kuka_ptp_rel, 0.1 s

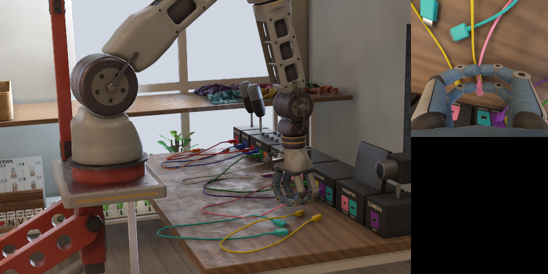R joints -4 45 121 0 13 -104, 720 34 30, 0 0 -100, -31 95 0, 0, tips 19 -6 128, 18 6 128, -18 11 131, -18 -12 131. Torso joints 446. Base. Camera 70 -1402 527, 28 94 -20, 96 -29 -3

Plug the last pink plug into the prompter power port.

PTP_REL {A1 0.70, A2 0.39, A3 -1.26, A4 -0.01, A5 0.88, A6 3.31}
